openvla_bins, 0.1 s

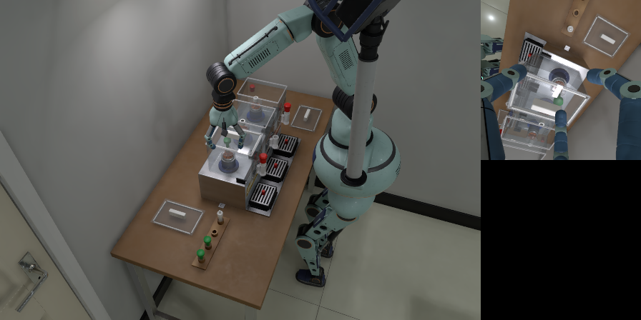R -51 -67 1400, 2 68 73, -89 -32 32, 82, tips 0 -56 147, 39 23 146, -39 23 146. Base. Camera 2078, -2 -69 -72

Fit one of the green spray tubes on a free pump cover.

122 146 128 128 128 129 112 128 131 128 126 127 128 130 127 128 128 128 128
